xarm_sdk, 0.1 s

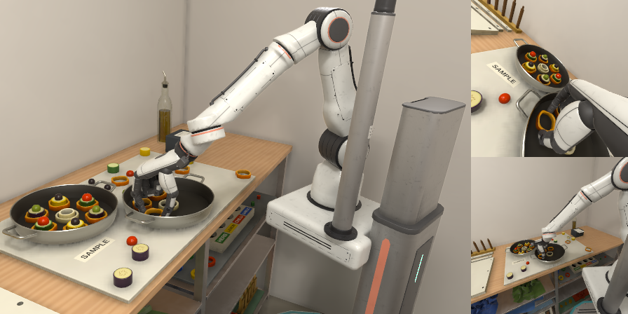R 342 484 42, 0 0 -100, 88 48 0, 28, tips 21 33 176, 21 101 178, 9 64 89, -14 60 80, -31 60 72. Base. Camera -501 1053 599, 65 -68 -35, -70 -71 8
arm.set_servo_cartesian([342.4, 484.2, 41.7, 179.8, 0.0, 118.8])
arm.set_gripper_position(176)
arm.move_thumb(21.4, 33.1, 176.3)
arm.move_index(21.4, 101.3, 177.8)
arm.move_middle(9.3, 63.8, 88.6)
arm.move_ring(-14.5, 60.2, 79.7)
arm.move_little(-31.3, 59.8, 72.1)
base.move(0.0, 0.0, 0.0)

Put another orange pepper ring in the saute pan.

arm.set_servo_cartesian([341.7, 484.2, 37.9, 179.7, -0.1, 118.7])
arm.set_gripper_position(171)
arm.move_thumb(21.4, 32.1, 176.3)
arm.move_index(21.4, 102.3, 177.8)
arm.move_middle(9.3, 63.8, 88.5)
arm.move_ring(-14.8, 60.6, 79.6)
arm.move_little(-30.2, 58.9, 72.7)
base.move(-0.2, 0.0, 0.0)
